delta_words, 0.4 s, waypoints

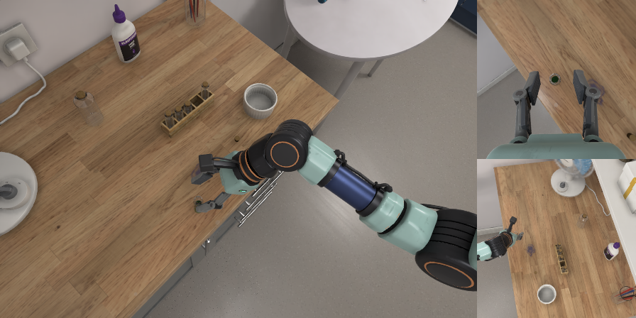R -11 668 219, -63 76 -14, -22 0 98, 50. Base. Camera 771, 9 91 41, 99 -10 0

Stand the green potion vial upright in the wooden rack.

R left 6 down 42 near 5 cw 1 tipleft 1
